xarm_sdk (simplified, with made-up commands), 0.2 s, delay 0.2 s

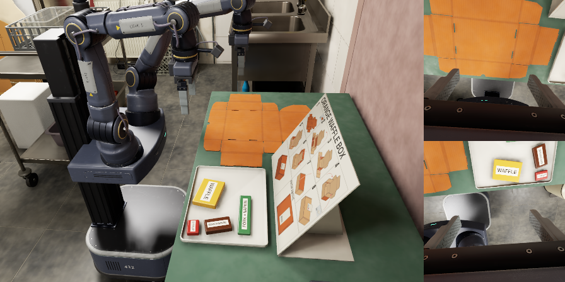R 376 -303 313, 0 -2 -100, -1 -100 2, 110. L 513 29 282, 0 0 -100, 0 -100 0, 110. Base. Camera 546 -1113 744, -11 81 -57, 99 11 -4
right.set_servo_cartesian([375.8, -302.8, 312.6, 178.8, 0.3, -0.3])
right.set_gripper_position(850)
left.set_servo_cartesian([513.0, 29.5, 282.1, -179.9, 0.1, 0.0])
left.set_gripper_position(850)
base.move(0.0, 0.0, 0.0)

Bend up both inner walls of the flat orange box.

right.set_servo_cartesian([403.2, -294.0, 285.6, 176.1, 0.0, -0.9])
left.set_servo_cartesian([512.8, 29.3, 282.2, -180.0, 0.0, 0.0])
base.move(0.0, 0.2, 0.0)
